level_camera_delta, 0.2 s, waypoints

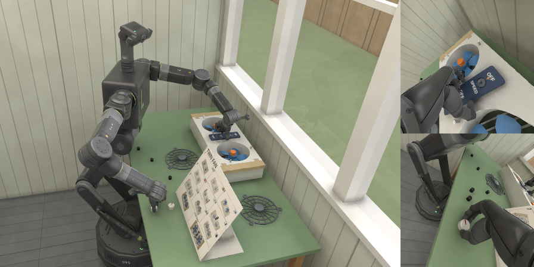R -136 1187 1191, 0 100 0, -4 0 100, 22, tips 15 27 124, 24 65 126, 6 64 126, -10 43 56, -22 42 51. L 209 1101 1693, 1 100 1, 30 1 -95, 34, tips 15 -14 109, 15 -80 110, 7 -45 63, -10 -42 56, -22 -41 51. Base. Camera 2006, 4 54 84, 100 -6 0

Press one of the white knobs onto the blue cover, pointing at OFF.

R500500500500500500485t502517495i498490497m500494498r500500500l500500500 L499498499500500500503t500502505i500497505m500500501r500501501l500500500
